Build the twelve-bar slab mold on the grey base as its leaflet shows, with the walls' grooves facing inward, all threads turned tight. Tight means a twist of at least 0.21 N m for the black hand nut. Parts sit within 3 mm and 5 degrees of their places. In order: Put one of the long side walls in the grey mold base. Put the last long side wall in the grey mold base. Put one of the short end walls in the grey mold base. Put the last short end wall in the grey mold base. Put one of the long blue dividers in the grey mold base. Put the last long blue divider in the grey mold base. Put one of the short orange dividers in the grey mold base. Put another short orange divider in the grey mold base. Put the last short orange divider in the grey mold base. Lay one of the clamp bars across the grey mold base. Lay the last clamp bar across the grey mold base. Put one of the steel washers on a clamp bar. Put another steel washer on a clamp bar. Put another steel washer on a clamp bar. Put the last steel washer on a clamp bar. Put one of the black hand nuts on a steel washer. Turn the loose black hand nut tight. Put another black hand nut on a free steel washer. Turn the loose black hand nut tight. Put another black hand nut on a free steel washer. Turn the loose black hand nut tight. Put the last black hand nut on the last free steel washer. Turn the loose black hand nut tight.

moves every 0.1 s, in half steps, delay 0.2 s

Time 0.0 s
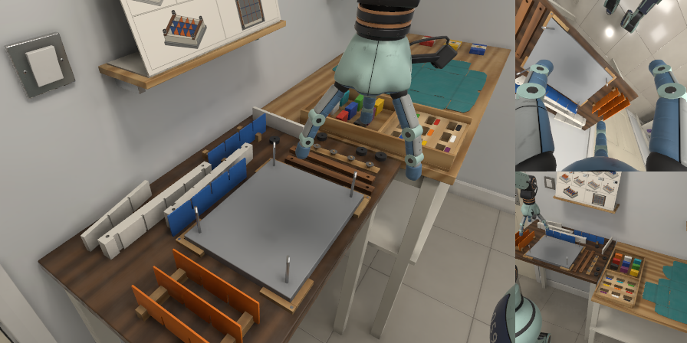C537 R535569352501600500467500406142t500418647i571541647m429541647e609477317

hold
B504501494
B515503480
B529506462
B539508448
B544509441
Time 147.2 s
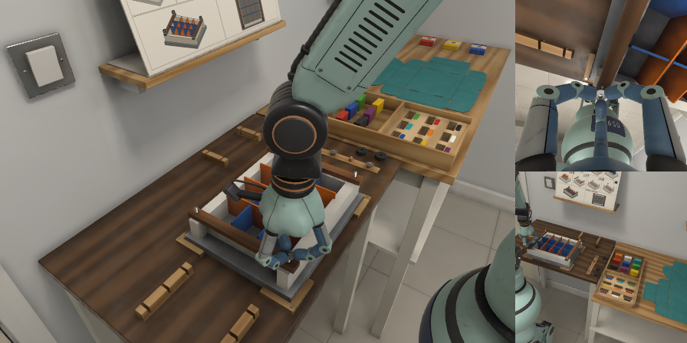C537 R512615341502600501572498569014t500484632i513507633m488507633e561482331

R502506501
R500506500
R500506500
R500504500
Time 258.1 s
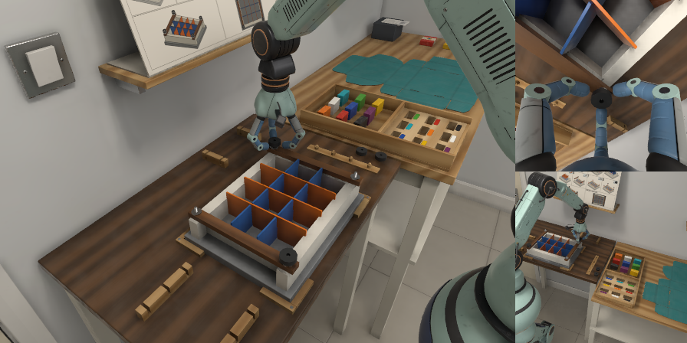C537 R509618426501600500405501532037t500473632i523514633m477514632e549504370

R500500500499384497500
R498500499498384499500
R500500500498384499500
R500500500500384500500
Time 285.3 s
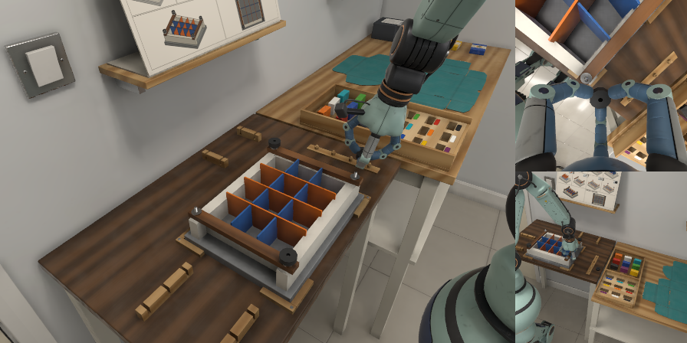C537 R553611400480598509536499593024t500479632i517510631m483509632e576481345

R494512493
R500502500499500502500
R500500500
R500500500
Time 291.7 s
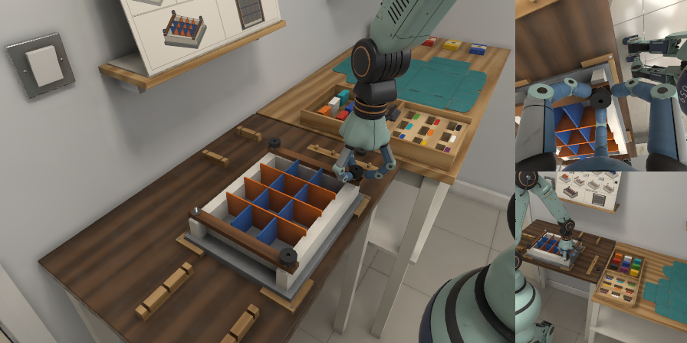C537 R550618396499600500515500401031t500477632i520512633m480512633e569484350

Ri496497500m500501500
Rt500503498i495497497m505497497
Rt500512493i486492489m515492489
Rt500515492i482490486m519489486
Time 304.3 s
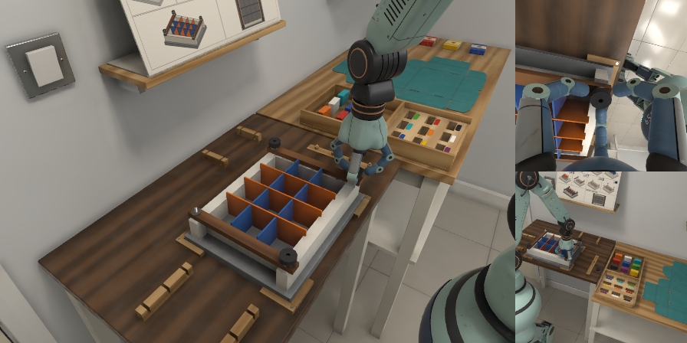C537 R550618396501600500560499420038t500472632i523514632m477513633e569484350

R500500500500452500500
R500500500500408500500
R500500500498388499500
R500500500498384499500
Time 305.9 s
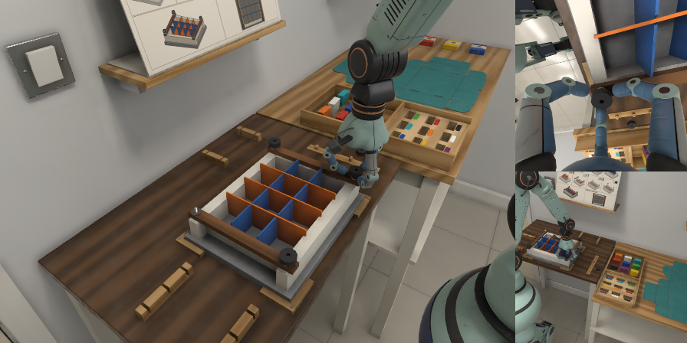C537 R550618396501600500469501595037t500473632i523513632m477513633e569484350

R500500500498382499500
R500500500501382498500
R500500500500382500500
R500500500498382499500
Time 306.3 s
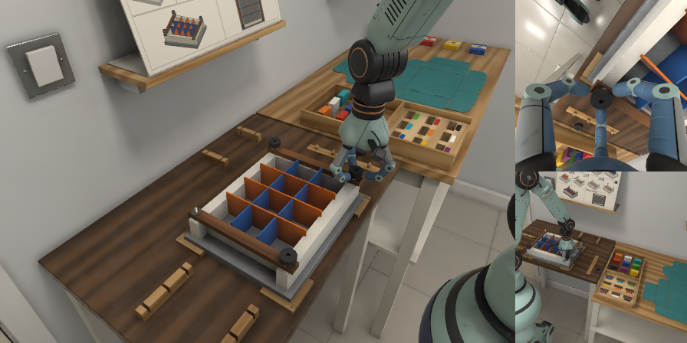C537 R550618396501600499407501536037t500473632i523513632m477513633e569484350

R500500500498384499500
R500500500500384500500
R500500500500382500500
R500500500499382497500
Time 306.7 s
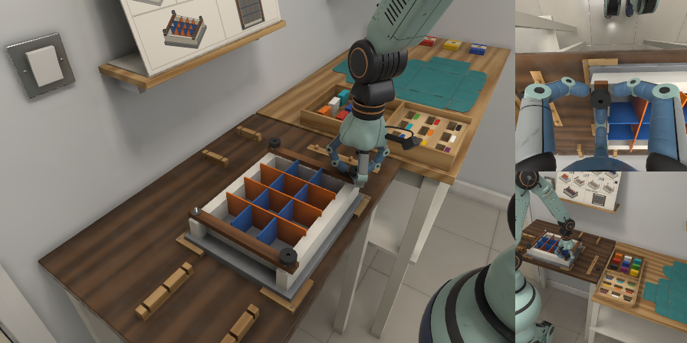C537 R550618396501600500413501450037t500473632i523513632m477513633e569484350

R500500500499382497500
R500500500500392500500
R500500500499434502500
R500500500500476500500
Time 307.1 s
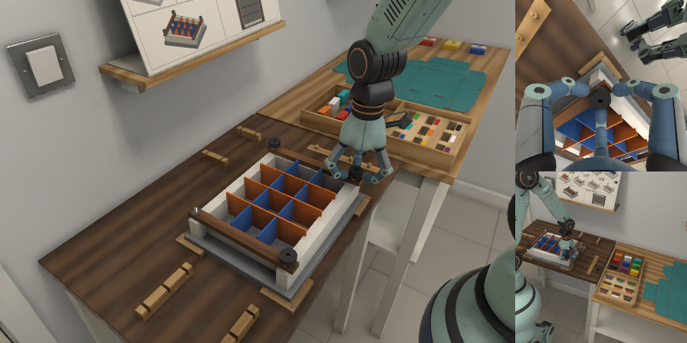C537 R550618396502600500485500401037t500473632i523513632m477513633e569484350

hold
R500500500500500500500
hold
hold
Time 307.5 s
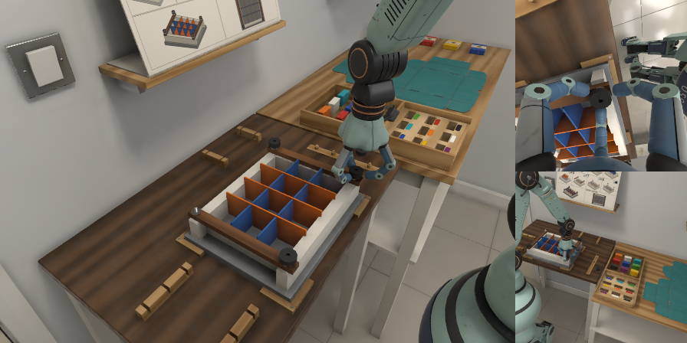C537 R550618396501600500515500401037t500473632i523513632m477513633e569484350

Rt500505500i496498500m504497500
hold
Ri496498500m504498500
Rt500503501i496498501m505498500
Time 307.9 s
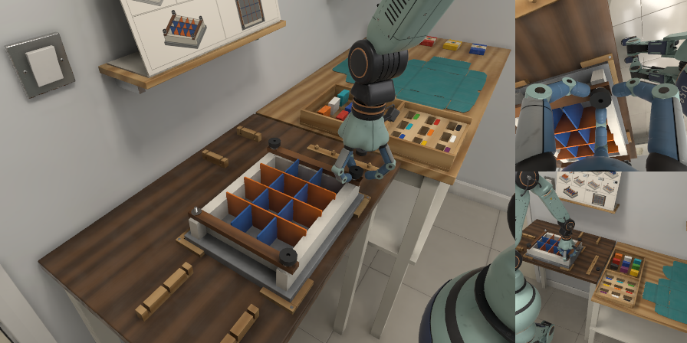C537 R550618396501600500515500401033t500476632i521512632m478512633e569484350

Rt500498500i496498500m505498500
Ri496497500
Rt500503498i495497497m505497497
Rt500511494i486492489m514492489
Rt500518490i479488481m522488481
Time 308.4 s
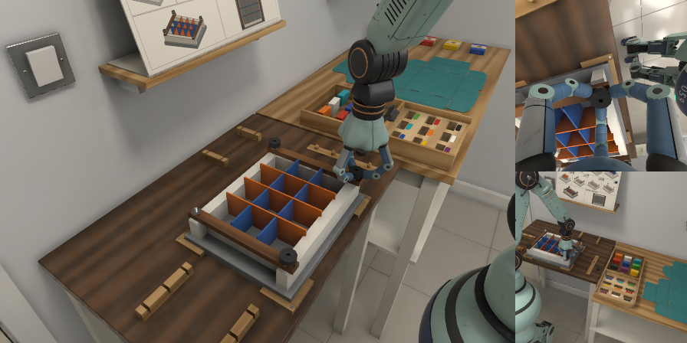C537 R550618396501600500515500401027t500476632i517510633m483510633e569484350

Rt500513493i482490486m518490486
R502498501500508500500t500511494
R502498501500546500500i483490488m517491488
R502498501500586500500t500512493i482490487m518491487
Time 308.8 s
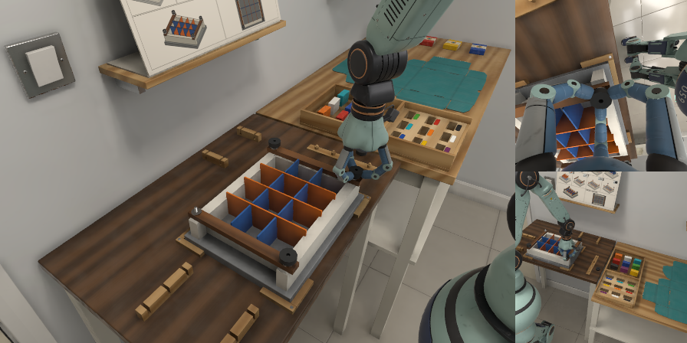C537 R550619396501600500514500401022t500480631i516509631m484509632e569484350

R502498501502606501500t500514491i480488484m520490484
R503498499502610501500t500516489i478487481m522488481
R501498498500608500500i477487480m523488480
R501498498499608502500
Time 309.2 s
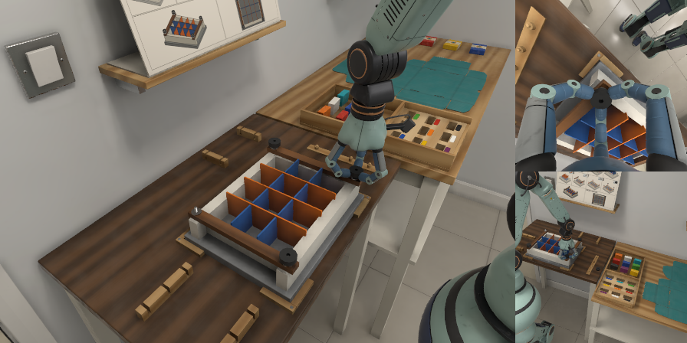C537 R550619396501600500452501412022t500480631i516509632m484509632e569484350

R503498499502610501500
R503498499502610501500
R501498498502608501500
R501498498500610500500
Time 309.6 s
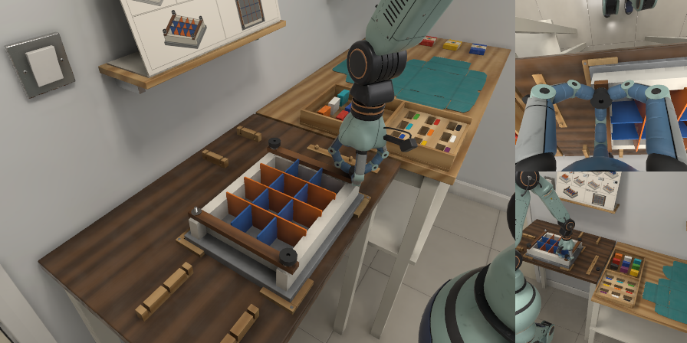C537 R550619396502600500403502476022t500481631i516510631m484509631e569485351

R501498498499610502500
R501498498502610501500
R501498498502610501500
R501498498502610501500m524489481
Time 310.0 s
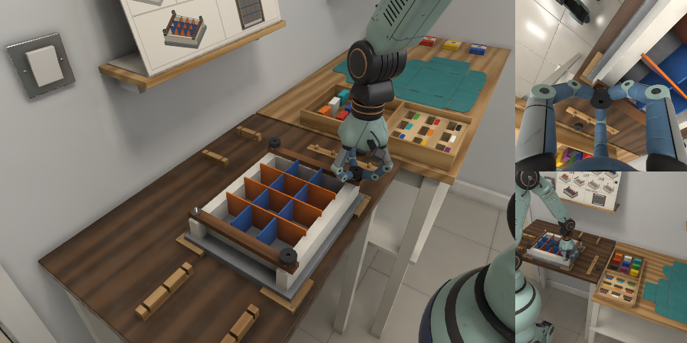C537 R550619396501600499416501555022t500481631i516510631m484509631e569485351

R501498498502610501500
R499498497502608501500
R499498497502608501500
R499498497500608500500
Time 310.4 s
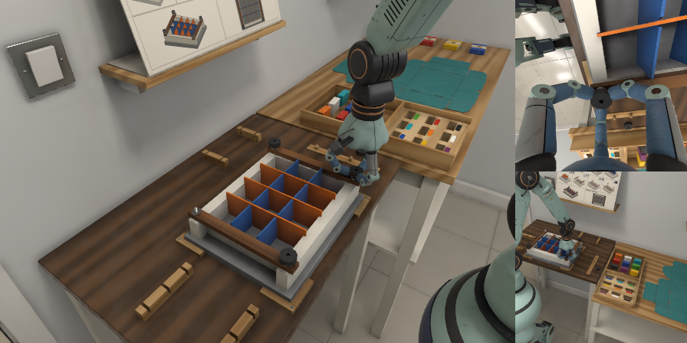C537 R551619396501600500484500599022t500481630i516510631m484509632e569485351

R498498499500610500500
R500498500502610501500
R500498500502608501500
R500498500502606501500
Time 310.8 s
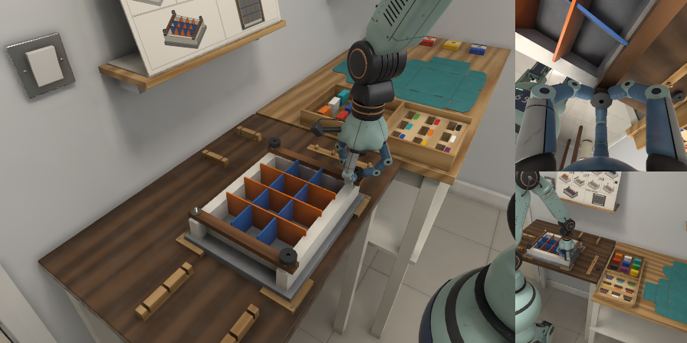C537 R551619396501600499562500578022t500481630i516510631m484509632e569485351

R500498500502608501500
R500498500502610501500
R500498500500608500500
R500498500500610500500
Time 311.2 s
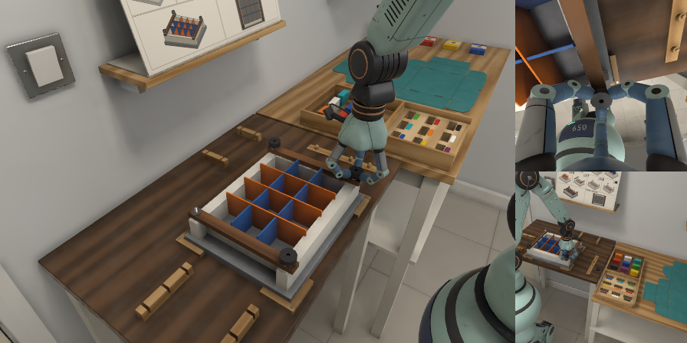C537 R550619396501600500600499508022t500481630i516510631m484509632e569485351

R500498500502610501500
R500498500502602501500m524490481
R502498501500562500500
hold
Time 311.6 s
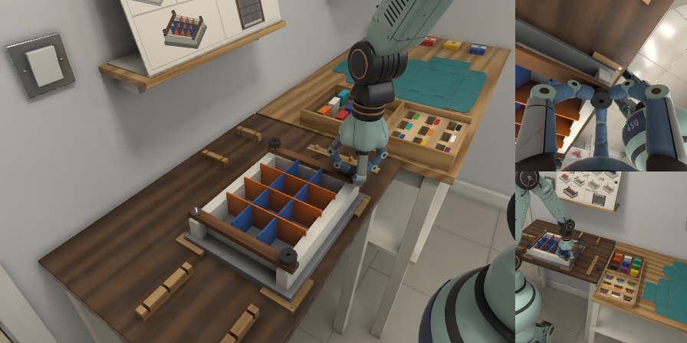C537 R550619396501600500573499432022t500481631i516510631m484509632e569485351

hold
R503498499500500500500
hold
hold
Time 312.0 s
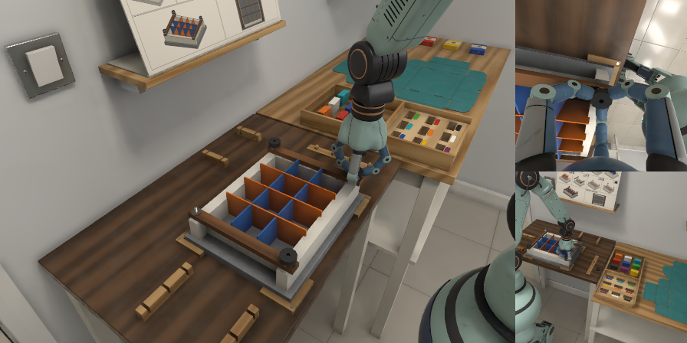C537 R550619396501600500560499420022t500481631i516510631m485510632e569485351

Rt500512492i481490486m519492486
Rt500504497i493496496m507497496
Rt500499500i500500501m499500500
Rt500497500i502501500m498501500
Rt500496500i504502500m497502500
R500500500t500494501i505503500m495504500
Rt500494501i505503500m494504500
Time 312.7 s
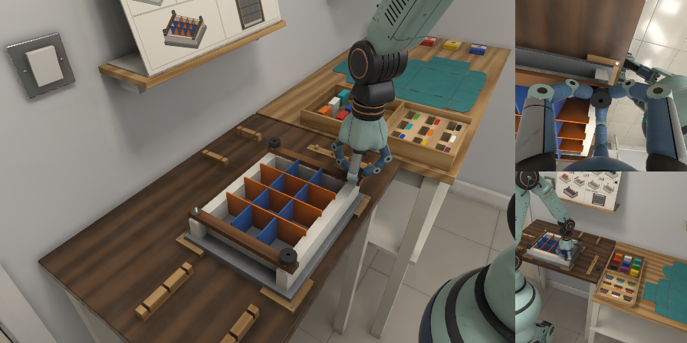C537 R550619396501600500560499420027t500478631i518510632m482510632e569484350

Rt500498501i503502500m496502500
Ri501501500
hold
R500500500500492500500
